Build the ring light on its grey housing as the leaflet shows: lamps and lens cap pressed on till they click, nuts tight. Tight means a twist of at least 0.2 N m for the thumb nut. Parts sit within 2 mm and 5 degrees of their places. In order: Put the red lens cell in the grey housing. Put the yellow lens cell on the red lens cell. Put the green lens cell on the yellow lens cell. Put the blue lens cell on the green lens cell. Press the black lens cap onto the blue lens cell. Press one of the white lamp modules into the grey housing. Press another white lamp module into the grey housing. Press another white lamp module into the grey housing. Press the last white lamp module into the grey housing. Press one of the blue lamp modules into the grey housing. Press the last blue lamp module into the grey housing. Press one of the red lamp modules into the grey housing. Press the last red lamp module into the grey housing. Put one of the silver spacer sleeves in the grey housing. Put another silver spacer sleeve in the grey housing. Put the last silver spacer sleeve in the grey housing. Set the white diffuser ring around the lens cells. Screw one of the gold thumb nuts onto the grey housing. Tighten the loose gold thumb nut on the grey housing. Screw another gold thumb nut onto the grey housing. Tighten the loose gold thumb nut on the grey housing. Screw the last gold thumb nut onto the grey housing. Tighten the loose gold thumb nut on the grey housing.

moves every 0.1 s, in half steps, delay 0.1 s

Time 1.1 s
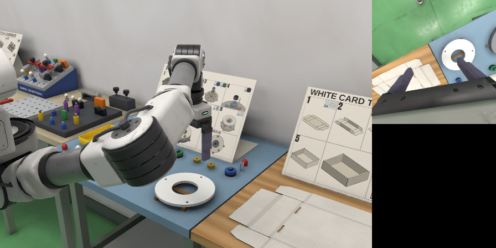C523 R500615478500600500438500578110e479571391

hold
E489503
E465509
E434517
E413522
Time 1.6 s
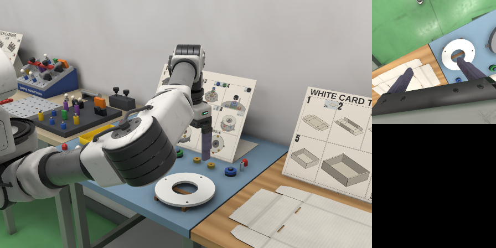C523 R500615478500600500438500578110e479571391

E414522
E437516
hold
hold
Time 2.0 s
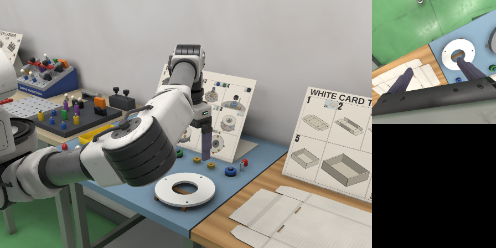C523 R500615478500600500438500578110e479571391

hold
hold
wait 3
B502503503
B507510508
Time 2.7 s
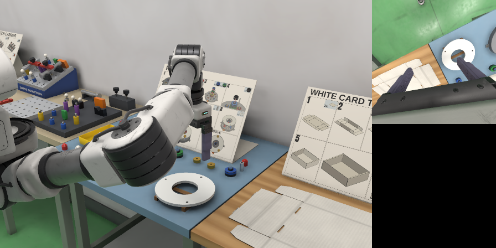C523 R500615478500600500438500578110e479571391

B513518516
B518527522
B522533528
B524538531
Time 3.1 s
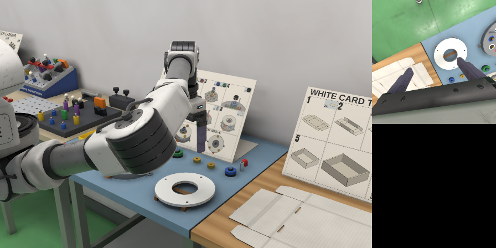C523 R496615491500600500435499576110e479571404

B526540534
B526540534
B526538533
B523535530
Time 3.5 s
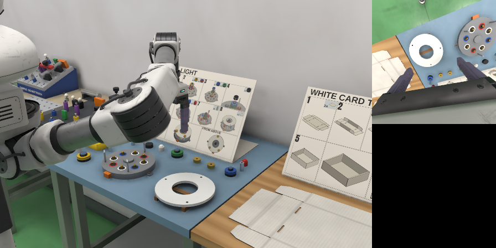C523 R484615523500600500428500569110e475571435

B520530526
B515524520
B510515513
B505507506
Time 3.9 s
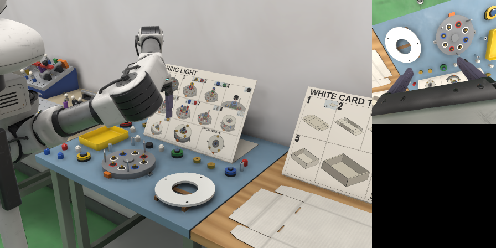C523 R472615548500600500423500563110e470571459

hold
hold
hold
hold
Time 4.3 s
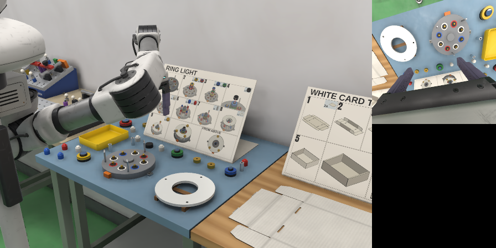C523 R471615551500600500422500563110e469571462

R493508516
R486516539500502500462
R475526566
R467534584500502500500
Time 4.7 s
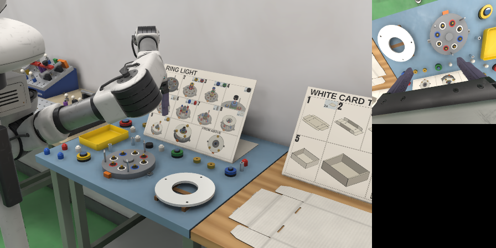C523 R470616555500600500422500563110e470571465

R461538596500502500500
R461540599
R461542602502502499500
R461542602502504499500
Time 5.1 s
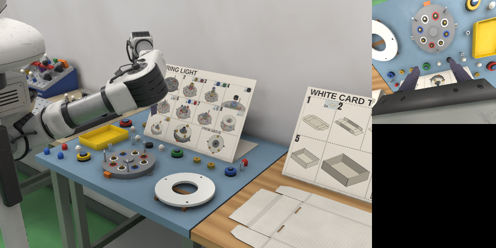C523 R462624574500600499423500564072e473572485

R460540600
R460540600501502502500
R460542600501502502500
R461542602
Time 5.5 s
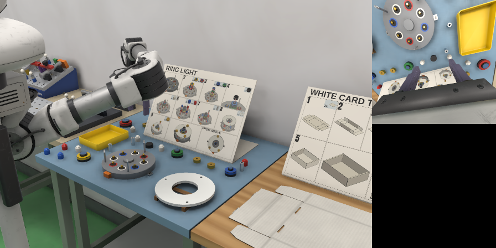C523 R454632595500600499425500566072e472576507

R461542602502504499500
R461542602
R460542600501504502500
R461542602
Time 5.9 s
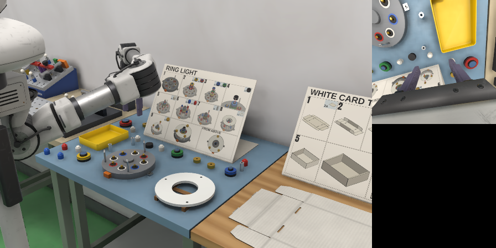C523 R446641616500600499426501567072e465582528

R461542602
R461542602502502499500
R463548595502504499500
R466552587
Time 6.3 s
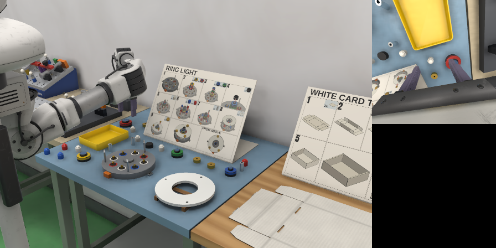C523 R438650637500600499427500568072e452589548

R477550562
R489542536
R499524514
R501508504
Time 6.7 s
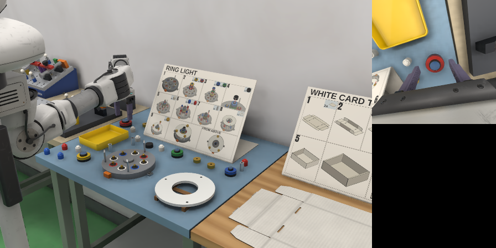C523 R433659650500600499428500569072e439597560

hold
hold
R503504503
R507510505
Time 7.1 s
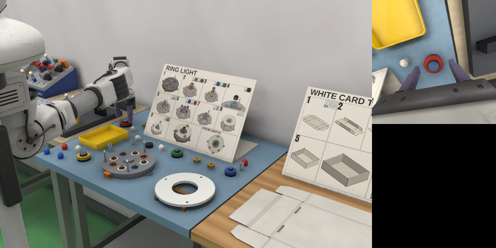C523 R433660650500600500428500569072e439597560

R505518503
R504522502
R501524502500502500500
R501522502
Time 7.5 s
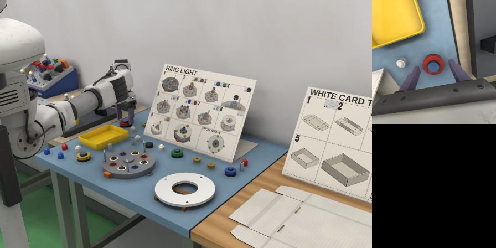C523 R434664651500600500428500569072e438599561

R500516500
R500510500
hold
hold
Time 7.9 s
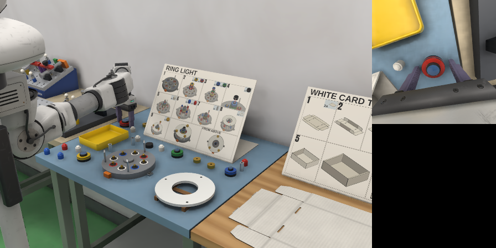C523 R434667651500600500429500570072e438601561

R500500500500500500460
R500500500500500500460
R500500500500500500460
hold
R500500500500500500460
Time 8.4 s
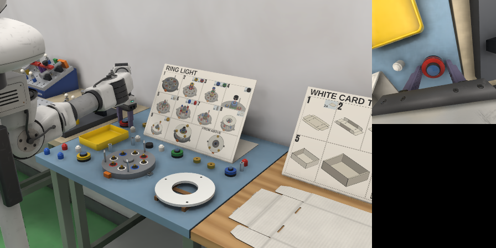C523 R434667651500600500429500570054e438601561

R500500500500500500490
R500500500500500500490
R500500500500500500490
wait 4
R500482497
R502462490
R507448462
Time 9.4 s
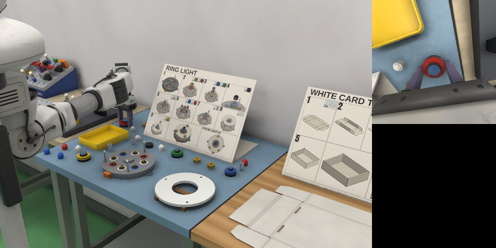C523 R434666651500600500428500570053e438601561

R511448430
R517464403
R518480392e584462410
R517492388
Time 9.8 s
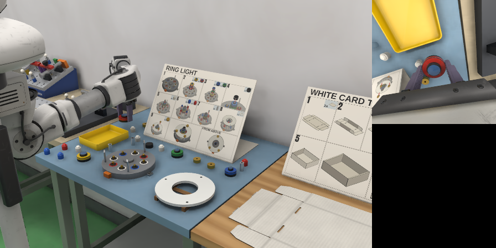C523 R436657639501600501429500570053e451593550

R517494388
R517494388
R519494387
R519494387
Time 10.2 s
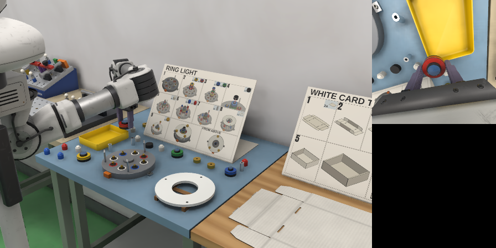C523 R439656616500600500429500570053e466587530

R517494388
R517496388500500500500
R517496388
R517496388
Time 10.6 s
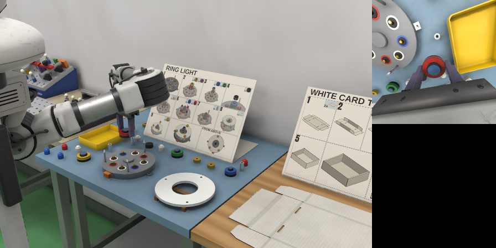C523 R443655593500600500429500570053e474583509

R517496388
R517502391
R516508399
R513518426
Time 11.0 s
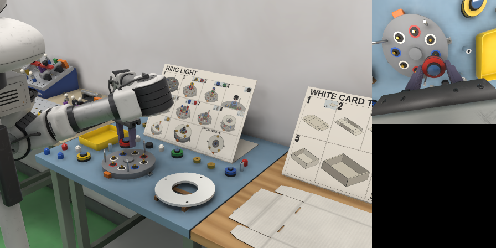C523 R446654570500600501429500570053e476581485

R508526457
R503520482
hold
hold
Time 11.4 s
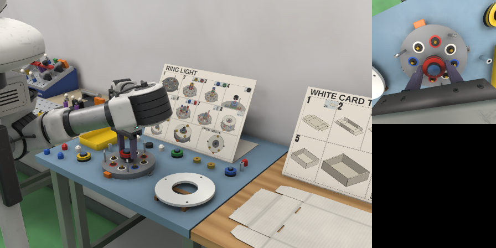C523 R448658559500600500429500570053e476582475

hold
R501504502
R504510502
R501514502
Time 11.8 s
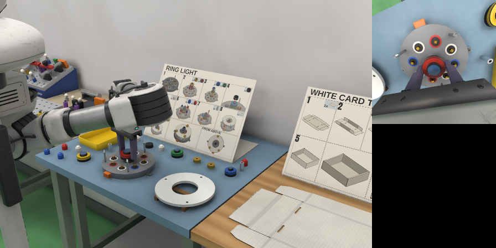C523 R448659559500600500429500570053e476582475

R500514500
R500514500
R500512500
hold
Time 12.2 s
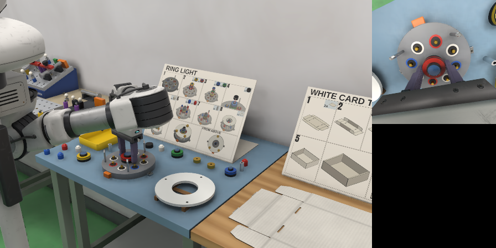C523 R448662559500600500429500570053e476584475

hold
R500502500500500500510
R500502500500500500509
hold
hold
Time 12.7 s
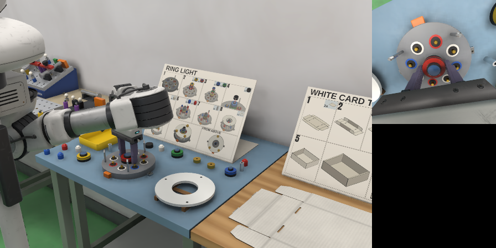C523 R448662559500600500429500570053e476584476

hold
hold
hold
hold
R500482500
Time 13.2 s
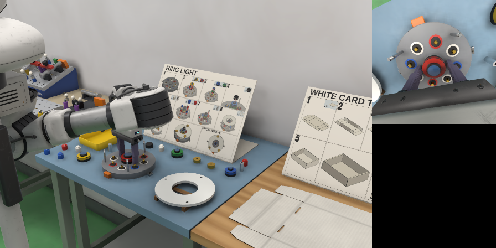C523 R448663559500600500429500570062e477584476

R497462500500500500505
R482444507
R461438513
R433450523e492462543
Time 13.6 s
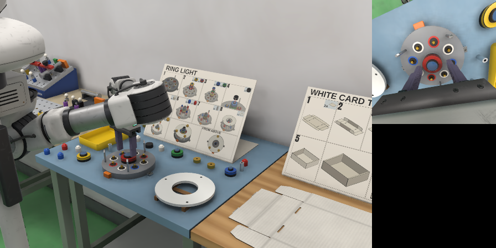C523 R446654560500600500429500570062e476581475

R413472530
R402488534e501500584
R402496534e503522592
R401502535e497518598
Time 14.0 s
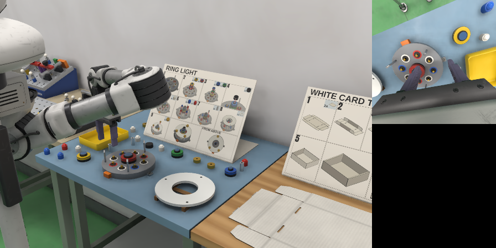C523 R428648566500600500429500570067e475576488

R404510535
R417532529
R434552522
R461554513
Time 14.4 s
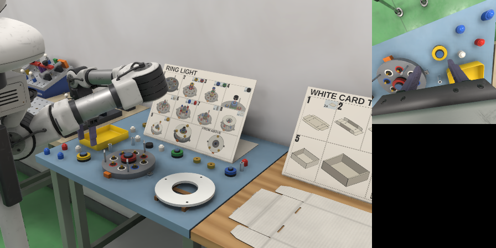C523 R409653573500600500429500570067e472578508

R484544506
R497524500
R500508500
hold
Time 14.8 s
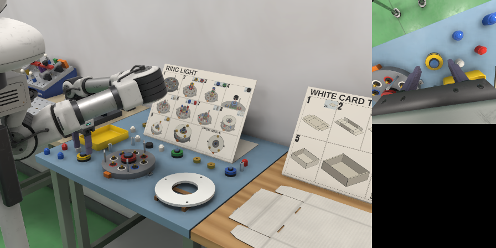C523 R406660574500600500429500570067e471582515

hold
R500512500
R498526501
R497532500
R497530500
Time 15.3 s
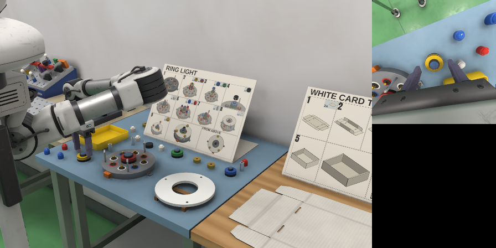C523 R406663574500600500429500570067e471583516

R500520500
R500512500
hold
hold
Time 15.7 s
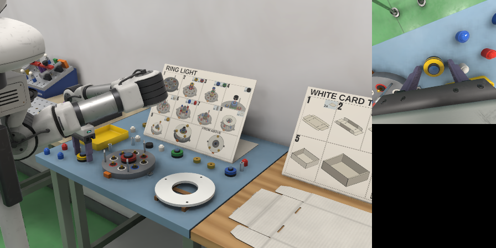C523 R406668574500600500429500570067e472586517

hold
R500500500500500500460
R500500500500500500460
R500500500500500500460
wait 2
R500500500500500500460
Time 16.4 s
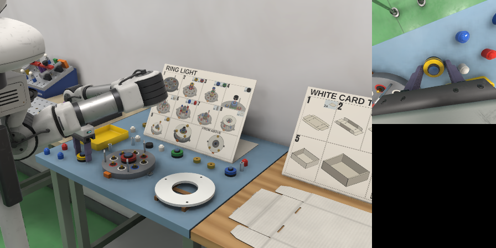C523 R405668574500600500429500570049e472586517

R500500500500500500490
R500500500500500500490
R500500500500500500490
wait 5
R507484499
R518466500
R548456501
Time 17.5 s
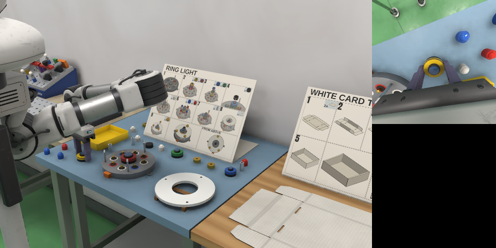C523 R406667574500600500429500570048e472585517

R578456499
R598462495
R606466491
R605470481
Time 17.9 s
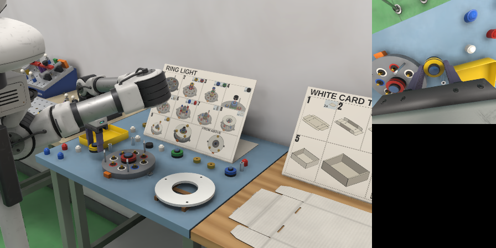C523 R420658574499600500429500570048e475582504

R600472467
R589476447
R574484436
R549504447
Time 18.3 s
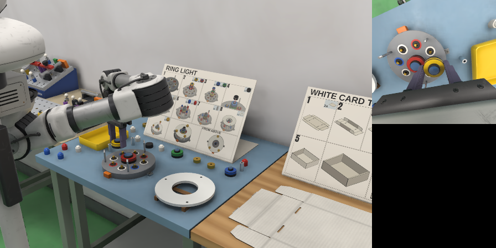C523 R441652567499600500429499570048e476581484

R528520468
R512518487
hold
R500500500
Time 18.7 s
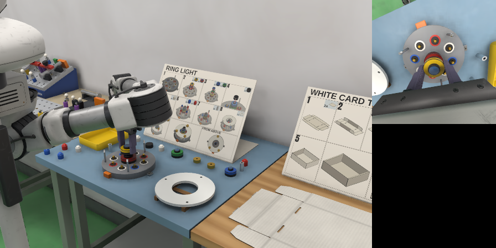C523 R448654559500600500429500570048e476582474

hold
R500502500
R500506500
R499510498
R497512500
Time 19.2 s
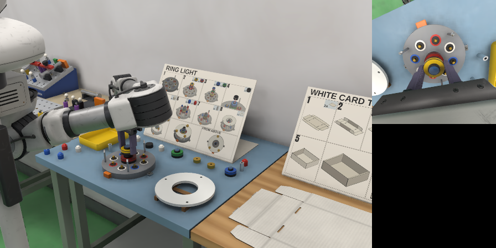C523 R448655559500600500429500570048e476582474

R498512501
R500512500
R500510500
R500506500
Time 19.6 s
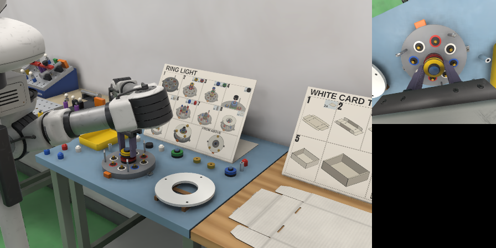C523 R448657559500600500429500570048e476584474

hold
hold
R500502500500500500510
hold
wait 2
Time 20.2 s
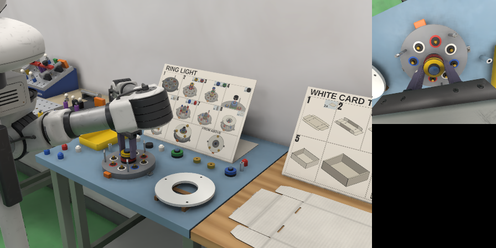C523 R448658559500600500429500570048e476584474

hold
hold
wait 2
R500480500
R507460502500500500504
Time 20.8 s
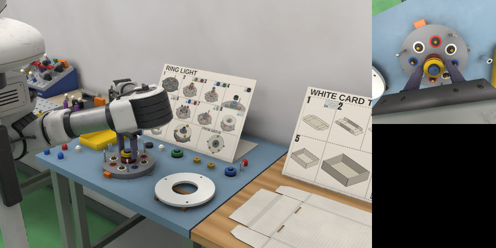C523 R448658559500600500429500570058e476584474

R539452512
R572458523
R595474532
R606490535
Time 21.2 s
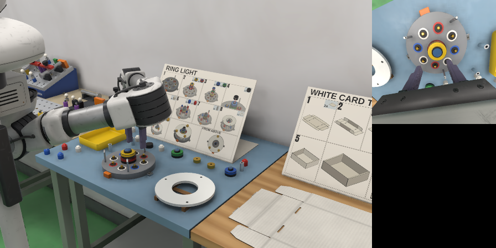C523 R458649562500600500429500570061e475581473

R609506541
R606518546
R592534553
R577548553
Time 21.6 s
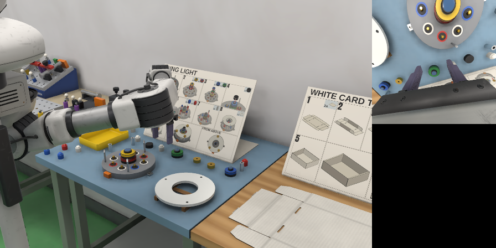C523 R480650570499600500429500570062e477585479

R552552540
R527546522
R508528509
hold
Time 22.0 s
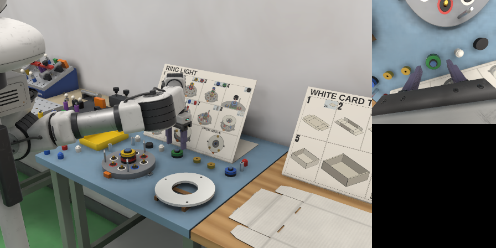C523 R489660577500600500428500570062e478591488

hold
R500500500
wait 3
R502500499
hold
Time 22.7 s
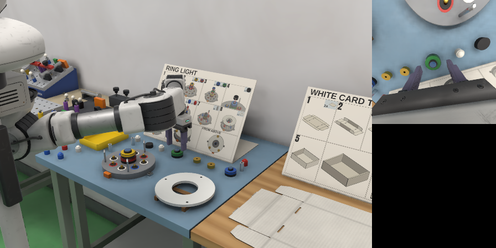C523 R489660577500600500428500570062e478592488

hold
hold
R502512499
R503526497
R503532497
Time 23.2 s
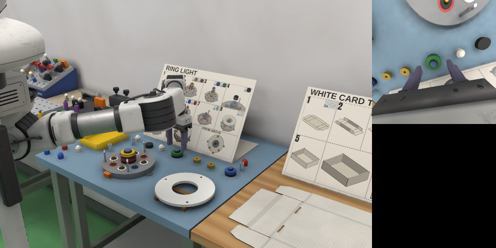C523 R490661577500600500428500570062e479592488

R502530499
R500522500
R500512500
R500504500
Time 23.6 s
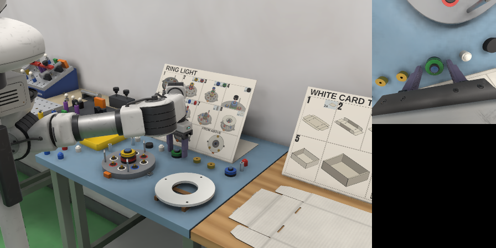C523 R490667576500600500428500570062e479595488

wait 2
R500500500500500500460
R500500500500500500460
R500500500500500500460
hold
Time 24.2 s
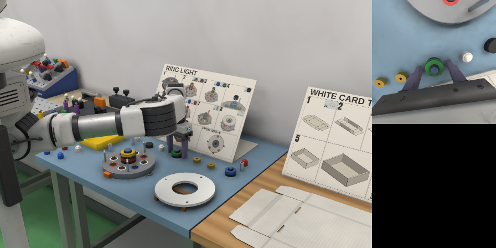C523 R490668576500600500428500570062e479596488

R500500500500500500460
R500500500500500500490
R500500500500500500490
R500500500500500500490
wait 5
R497482497
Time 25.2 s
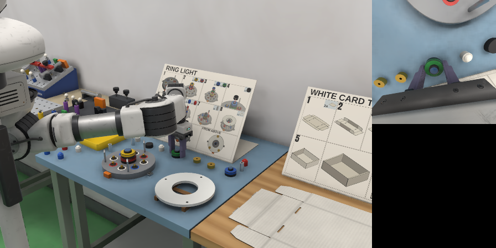C523 R490668576500600500428500570042e479596488

R491462492
R469446476
R444442459
R423446450
